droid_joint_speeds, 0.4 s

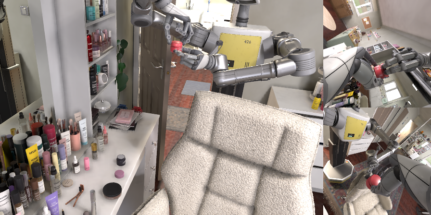R joints 96 69 -54 76 141 -108 -59, 561 -297 658, 0 0 -100, -36 93 0, 36, tips 14 24 134, 26 75 135, 7 78 136, -11 46 60. L joints 92 20 -91 97 -29 -57 -132, 562 -290 624, 10 -93 34, -99 -8 6, 24, tips 14 -23 134, 15 -78 135, 7 -49 68, -11 -47 60. Torso joints 825. Camera 1656 -189 921, -88 -12 -45, -16 98 6

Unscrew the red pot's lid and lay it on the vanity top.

[0.01, 0.00, 0.00, -0.01, 0.00, -0.01, 0.00, 0.79, 0.000, -0.008, 0.005, 0.001, 0.003, 0.000, -0.001, 0.005, 0.002, 0.000, 0.000, 0.000, 0.00, 0.00, 0.00, 0.00, 0.00, 0.00, 0.00, 0.91, 0.000, 0.000, 0.000, 0.000, 0.000, 0.000, 0.000, 0.000, 0.000, 0.000, 0.000, 0.000, 0.000]
